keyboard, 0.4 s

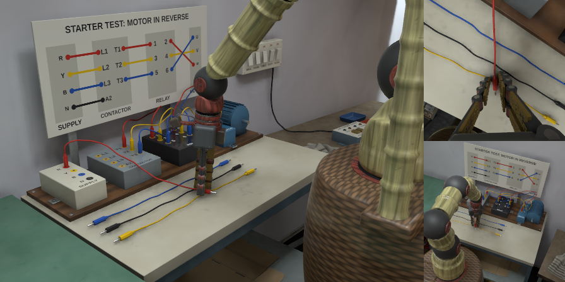R -29 535 1080, -9 100 1, 15 0 99, 20. Base. Camera 561, 0 35 93, 100 1 0

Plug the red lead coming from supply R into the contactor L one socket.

> d1 x20
